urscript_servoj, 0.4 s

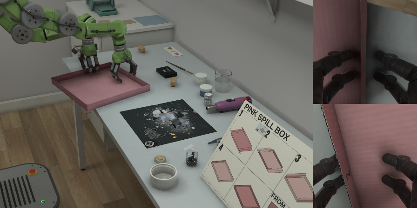R joints -21 42 12 24 153 84 -7, 638 8 770, 13 1 -99, -99 -7 -14, 57, tips 19 -40 147, 18 33 145, -18 34 145, -18 -37 147. L joints -5 5 20 74 137 123 64, 504 162 766, 0 0 -100, -20 98 0, 27, tips 18 21 146, 18 -22 145, -18 -22 145, -18 22 146. Torso joints 723. Base. Camera -48 -1785 1651, 38 79 -48, 90 -43 1
servoj([-0.3689, 0.7342, 0.2147, 0.4174, 2.6770, 1.4665, -0.1183]) # right
rq_move(139) # right
set_thumb([0.019, -0.040, 0.147]) # right
set_index([0.018, 0.033, 0.145]) # right
set_middle([-0.018, 0.034, 0.145]) # right
set_ring([-0.018, -0.037, 0.147]) # right
servoj([-0.0847, 0.0927, 0.3466, 1.2868, 2.3953, 2.1465, 1.1142]) # left
rq_move(200) # left
set_thumb([0.018, 0.021, 0.146]) # left
set_index([0.018, -0.022, 0.145]) # left
set_middle([-0.018, -0.022, 0.145]) # left
set_ring([-0.018, 0.022, 0.146]) # left
set_torso([0.723])
set_base([0.000, 0.000, 0.0000])

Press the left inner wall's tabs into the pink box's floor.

servoj([-0.3713, 0.7256, 0.1966, 0.4224, 2.6846, 1.4310, -0.0967]) # right
rq_move(136) # right
set_thumb([0.019, -0.038, 0.147]) # right
set_index([0.018, 0.037, 0.147]) # right
set_middle([-0.018, 0.037, 0.147]) # right
servoj([-0.0890, 0.0709, 0.4150, 1.3189, 2.3249, 2.2614, 1.0473]) # left
rq_move(195) # left
set_thumb([0.018, 0.022, 0.147]) # left
set_index([0.018, -0.023, 0.147]) # left
set_middle([-0.018, -0.022, 0.147]) # left
set_ring([-0.018, 0.022, 0.147]) # left
